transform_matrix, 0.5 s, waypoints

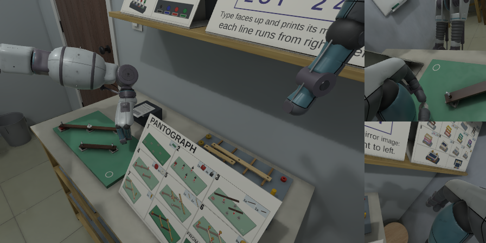R 590 -99 522, 0 -1 -100, 87 -50 0, 119, tips 21 -14 152, 30 130 154, 6 130 155. L 513 491 66, 0 0 -100, 39 92 0, 4, tips 24 -39 133, 27 -73 135, 9 -54 81. Base. Camera 334 -136 609, 48 66 -58, 83 -56 6
right matrix: 0.500 0.866 -0.003 0.590 0.866 -0.500 -0.006 -0.099 -0.007 0.000 -1.000 0.522; gripper: 0.119; thumb: 0.021 -0.014 0.152; index: 0.030 0.130 0.154; middle: 0.006 0.130 0.155
left matrix: -0.922 0.387 -0.005 0.513 0.387 0.922 0.000 0.491 0.004 -0.002 -1.000 0.066; gripper: 0.004; thumb: 0.024 -0.039 0.133; index: 0.027 -0.073 0.135; middle: 0.009 -0.054 0.081
base: 0.000 0.000 0.000

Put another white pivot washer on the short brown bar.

right matrix: 0.500 0.866 -0.003 0.590 0.866 -0.500 -0.007 -0.099 -0.008 0.001 -1.000 0.522
left matrix: -0.921 0.389 -0.015 0.470 0.389 0.921 -0.001 0.503 0.013 -0.007 -1.000 0.066; gripper: 0.001; thumb: 0.024 -0.042 0.132; index: 0.027 -0.071 0.133
